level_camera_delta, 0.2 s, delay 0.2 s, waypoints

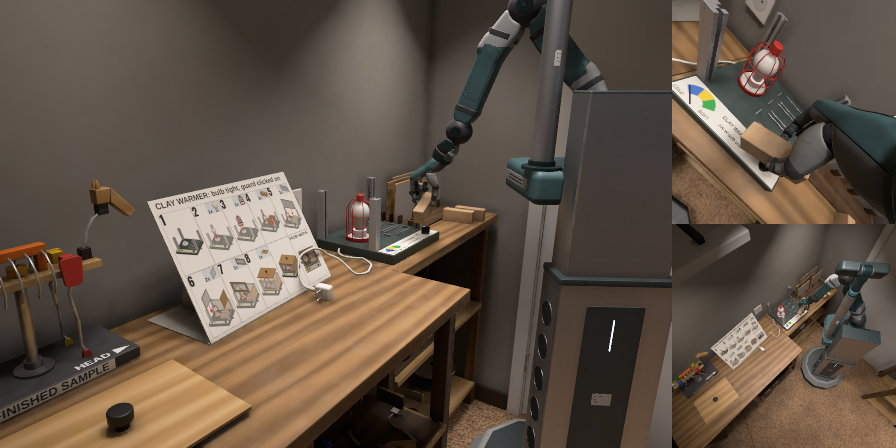R 272 340 1479, 10 99 -4, -87 11 48, 17, tips 15 24 124, 16 68 125, 7 44 63. Base. Camera 471, 0 27 96, 100 0 0

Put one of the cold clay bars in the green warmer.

R425510530500499501486t502516496i501485496m500500500 B500500500
